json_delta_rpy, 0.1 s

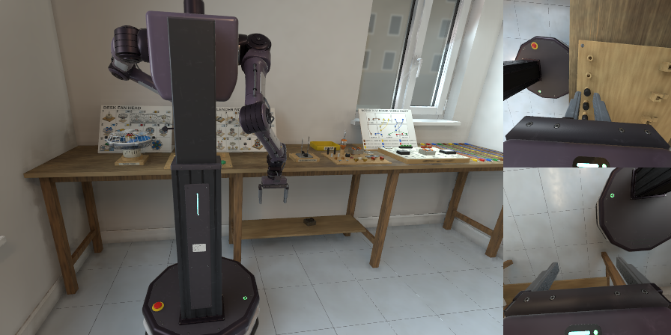R 118 -337 642, 0 0 -100, 0 100 0, 110. L 324 84 808, 0 0 -100, 100 0 0, 22. Base. Camera -990 -48 1184, 94 -15 -31, -15 -99 3

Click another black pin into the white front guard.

{"left": {"position": {"x": -0.2, "y": 0.1, "z": -4.3}}}
